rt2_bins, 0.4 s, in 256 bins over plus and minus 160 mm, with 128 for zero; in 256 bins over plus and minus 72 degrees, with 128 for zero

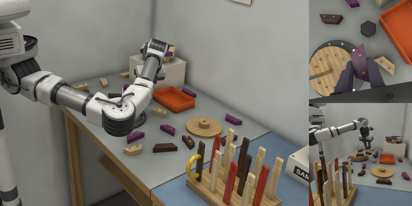R 722 -19 982, 12 42 -90, 95 -32 -2, 25. Base. Camera -29 -1026 1587, 55 69 -47, 80 -60 5

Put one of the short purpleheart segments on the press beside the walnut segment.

0 101 144 102 128 127 156 254 128 128 128
